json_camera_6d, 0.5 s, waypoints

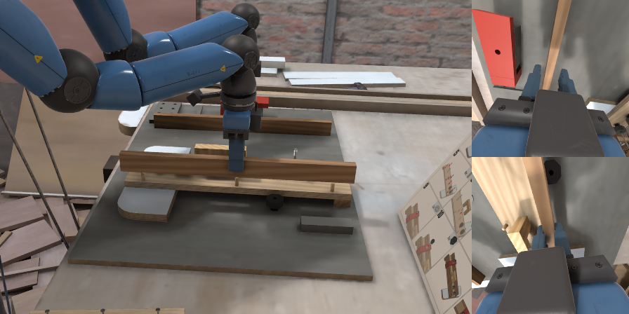R 1 11 1078, -2 89 46, -7 45 -89, 18. L 17 -145 1412, -2 89 46, -6 46 -89, 35. Base. Camera 1411, 2 -89 -46
{"right": {"position": [0.001, 0.011, 1.078], "rotation": [0.997, 0.054, -0.056, -0.074, 0.454, -0.888], "gripper": 0.018}, "left": {"position": [0.017, -0.145, 1.412], "rotation": [0.998, 0.049, -0.045, -0.062, 0.459, -0.887], "gripper": 0.035}, "base": [0.000, 0.000, 0.000]}

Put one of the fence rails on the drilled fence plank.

{"right": {"position": [0.003, 0.009, 1.085], "rotation": [0.997, 0.055, -0.061, -0.079, 0.452, -0.889], "gripper": 0.000}, "left": {"position": [0.017, -0.144, 1.412], "rotation": [0.998, 0.044, -0.041, -0.057, 0.457, -0.888], "gripper": 0.035}, "base": [0.000, 0.001, 0.001]}
